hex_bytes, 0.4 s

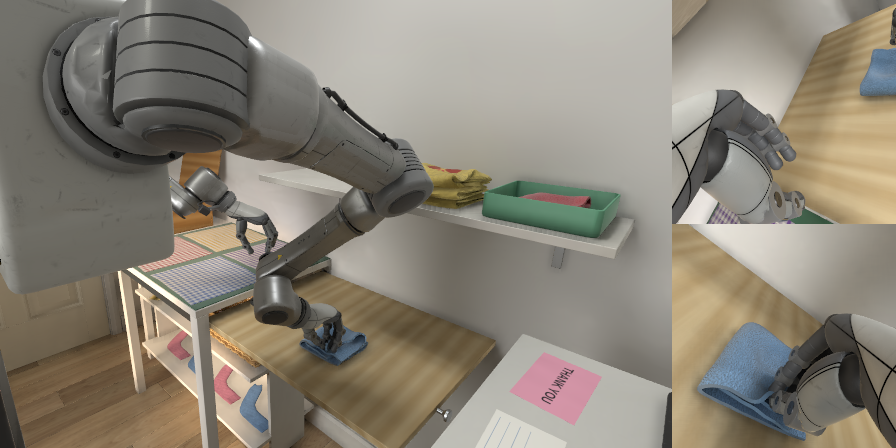R -15 540 797, 16 97 15, 70 -22 68, 0, tips 19 49 131, 24 60 135, 6 62 134, -11 56 131. L -211 388 1034, 12 98 13, -99 14 -10, 31, tips 15 -27 134, 25 -75 136, 7 -75 135, -12 -75 131. Base. Camera 1299, 1 29 96, 100 -2 0

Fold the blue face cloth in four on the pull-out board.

78E81B7D18AE7F97FEFFF8008008008017F37F38008008008007F2801800800800800800800B31800800800800800800800800800800800800800800800
